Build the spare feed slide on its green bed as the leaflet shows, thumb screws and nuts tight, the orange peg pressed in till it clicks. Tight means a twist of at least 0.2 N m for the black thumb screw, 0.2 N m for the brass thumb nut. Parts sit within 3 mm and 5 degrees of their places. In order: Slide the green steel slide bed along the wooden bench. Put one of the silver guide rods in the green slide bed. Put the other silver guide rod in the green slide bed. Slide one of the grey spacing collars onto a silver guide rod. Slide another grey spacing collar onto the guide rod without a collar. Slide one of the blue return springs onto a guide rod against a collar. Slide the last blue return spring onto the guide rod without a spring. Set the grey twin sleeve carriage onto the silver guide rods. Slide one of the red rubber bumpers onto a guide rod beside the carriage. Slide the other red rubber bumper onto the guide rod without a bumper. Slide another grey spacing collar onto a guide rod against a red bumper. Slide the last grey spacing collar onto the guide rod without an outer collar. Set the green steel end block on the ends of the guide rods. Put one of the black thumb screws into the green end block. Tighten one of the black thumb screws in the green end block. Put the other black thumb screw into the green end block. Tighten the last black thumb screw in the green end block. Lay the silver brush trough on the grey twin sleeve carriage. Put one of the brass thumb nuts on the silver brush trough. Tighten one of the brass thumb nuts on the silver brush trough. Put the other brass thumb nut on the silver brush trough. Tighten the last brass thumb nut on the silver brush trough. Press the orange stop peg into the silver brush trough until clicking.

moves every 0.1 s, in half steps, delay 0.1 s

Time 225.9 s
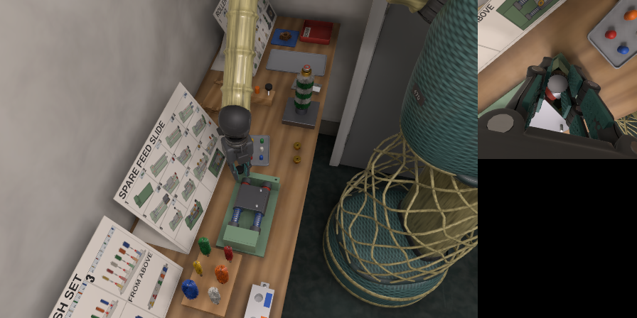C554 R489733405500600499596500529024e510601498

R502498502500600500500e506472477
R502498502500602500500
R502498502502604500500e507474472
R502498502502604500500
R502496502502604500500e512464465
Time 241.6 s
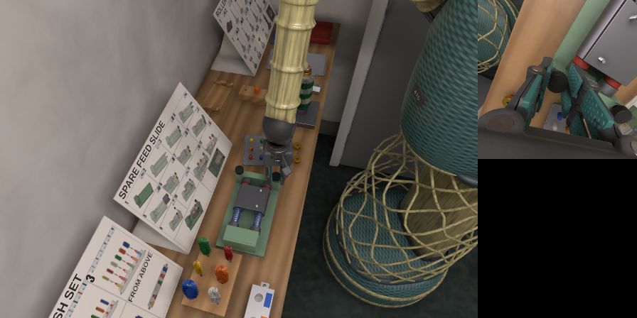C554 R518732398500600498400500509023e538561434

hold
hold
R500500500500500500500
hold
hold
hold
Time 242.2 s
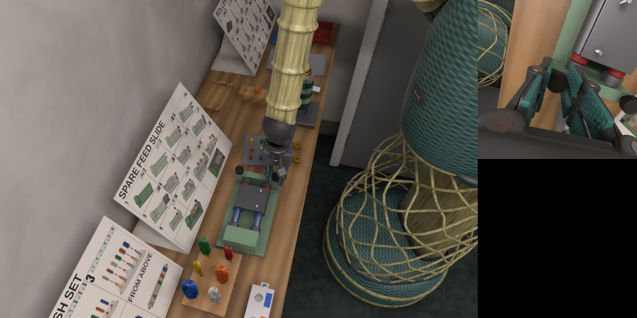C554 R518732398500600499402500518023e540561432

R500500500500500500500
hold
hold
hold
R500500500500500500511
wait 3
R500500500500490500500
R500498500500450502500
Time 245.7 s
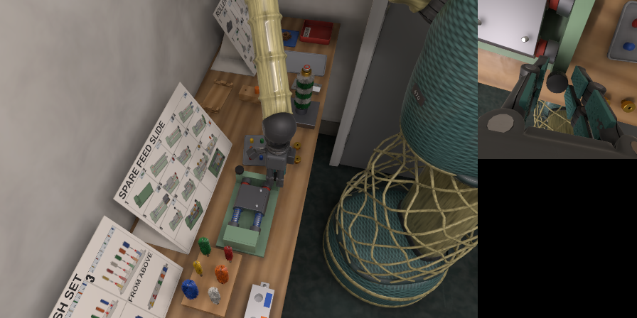C554 R518732398500600499512501599035e511593487

R500500500500398500500
R500500500500398500500e496512513
R500500500500420500500
R500500500500460500500
hold
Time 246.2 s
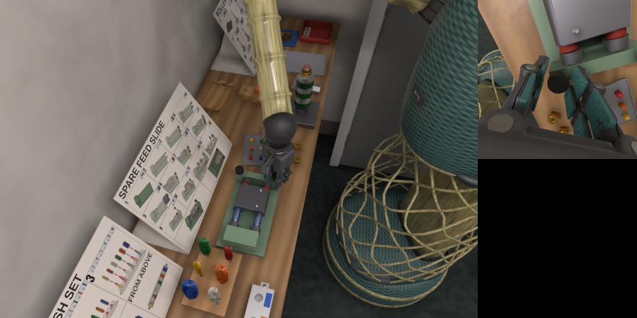C554 R518732398500600500429500570035e510597490

hold
R502500500500500500478
hold
hold
hold
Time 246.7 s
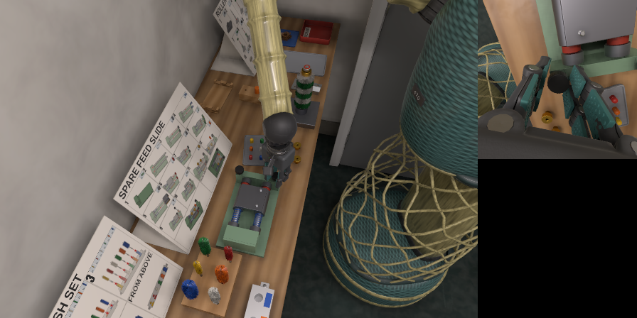C554 R518732398500600500425500567024e510596490

hold
hold
R502500498498520500500
R502500498498562500500e500498498
R502500498500592500500
R502498498500600500500e502490491
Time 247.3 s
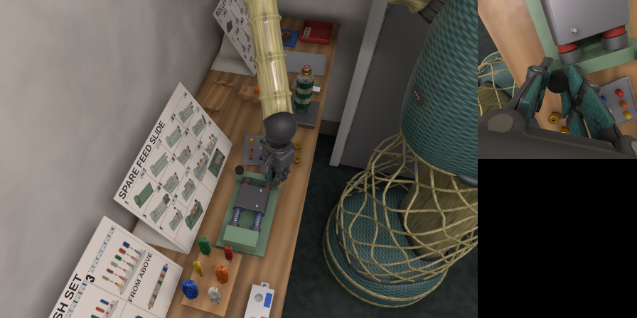C554 R518732398499600499442500581023e510596489

R502498498500602500500
R502498498500602500500e504486491
R502498498500602500500
R500498500498602500500e506486489
R500498500500600500500
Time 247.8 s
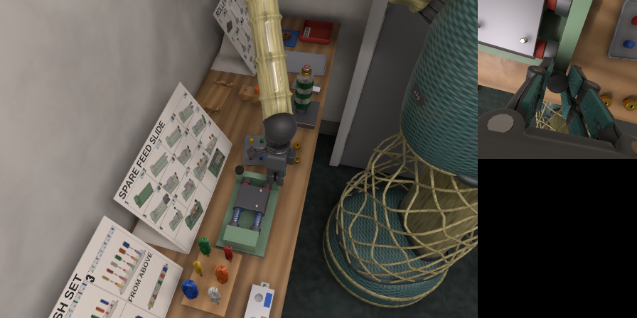C554 R518732398500600499534501594023e512592486

R500498500500600500500e507480482
R502498500500602500500
R502498500500602500500e509480482
R502498500500600500500
R502498500500600500500e510478478
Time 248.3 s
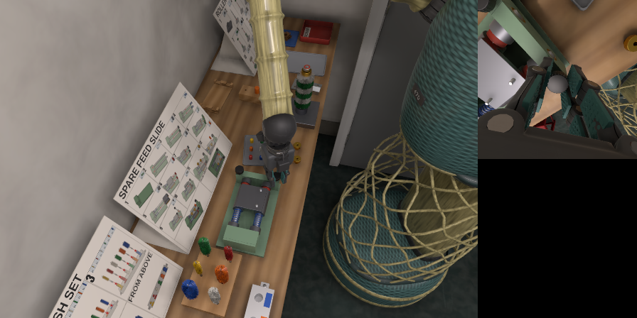C554 R518732398500600499597500525023e513587481

R502498500500602500500
R502498500500602500500e513474473
R502498500500600500500
R502498500500600500500e516472466
R502496500500602500500
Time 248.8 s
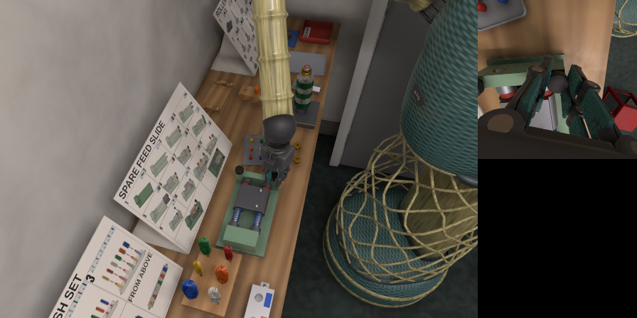C554 R518732398500600499575499434023e517580473

R502496500500602500500e521468459
R502496500500600500500
R500496500500600500500
R500496500500602500500e530466445
R500496500500602500500
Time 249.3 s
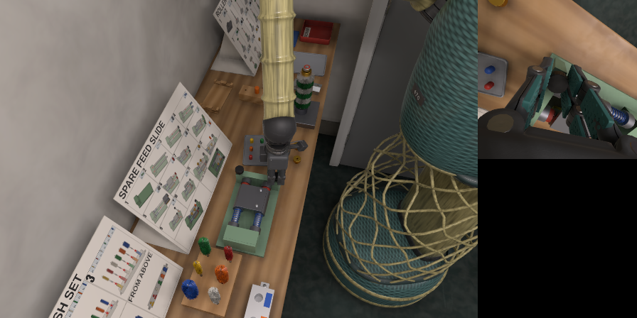C554 R518733398500600499487499401023e523571460

R500496500500600500500
R500494500500600500500e539470438
R500494500500602500500
R500494500500602500500e536478444
R500494500502600500500
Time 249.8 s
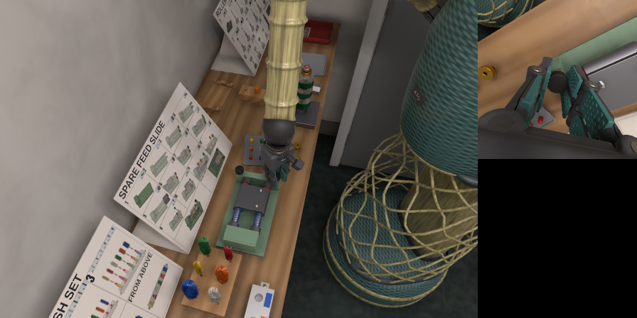C554 R518733398500600499415499447023e533564443

R498494500502600500500
R498494500500580500500e526488467
R498494500500540502500
hold
hold
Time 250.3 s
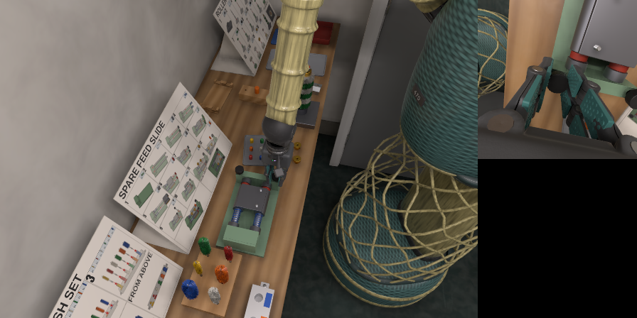C554 R518733398500600499405500530023e540561431

R500500500500500500500
hold
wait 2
R500500500500498500511
hold
hold
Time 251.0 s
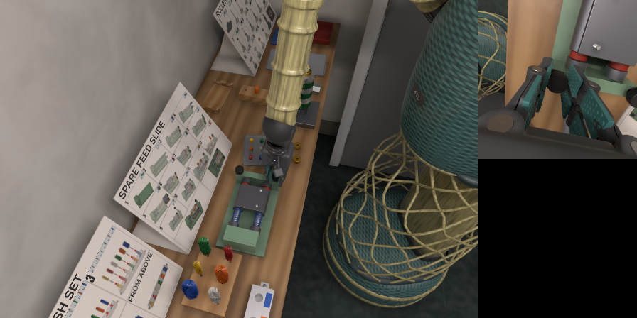C554 R518733398500600499405500530028e540561431

hold
hold
R500498500500468500500
R500494500500424500500
R498496500500402500500e473506550
R500498500500398500500e466514557
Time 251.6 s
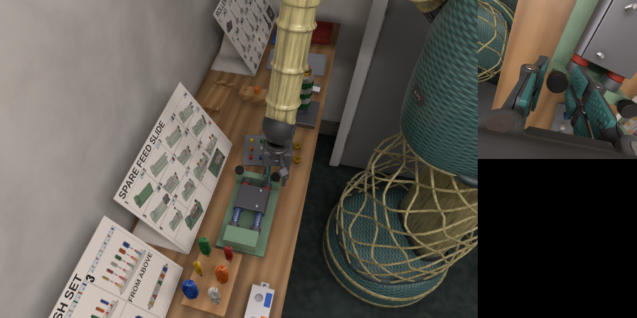C554 R518732398500600499400500503034e538562435

R500500500500398500500e463518560
R502502500500398500500e461522562
R502502500500398500500e462528566
R502500500500398500500e464530566
R500500500500398500500e464532566
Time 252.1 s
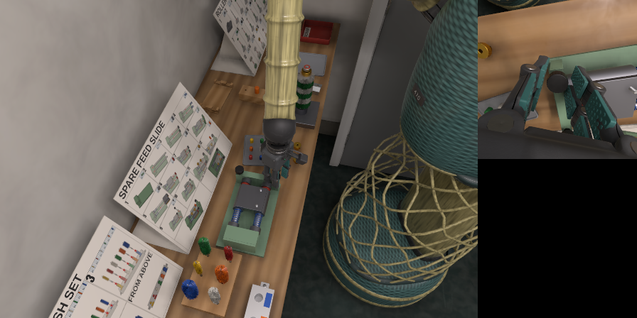C554 R518732398500600499435500424034e528567452

R500500500500398500500e467536561
R500502500500398500500e470536557
R500500498500398500500
R502500498500398500500e476534547
R502500500500396500500
